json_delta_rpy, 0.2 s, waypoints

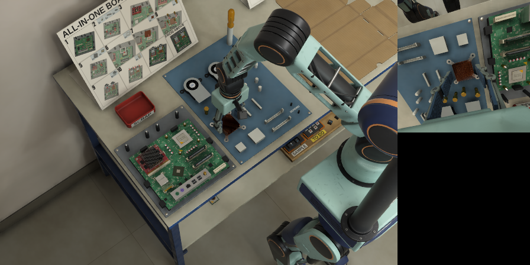R 427 127 42, 0 0 -100, -3 100 0, 66. Base. Camera -184 678 1521, 38 -27 -88, -61 -80 -2

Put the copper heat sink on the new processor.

{"arm": {"position": {"x": 0.2, "y": 0.0, "z": -9.1}, "rotation": {"roll": 0.1, "pitch": -0.1, "yaw": -0.1}}, "base": {"forward": 0.1, "left": 0.1, "turn_left": 0.0}}
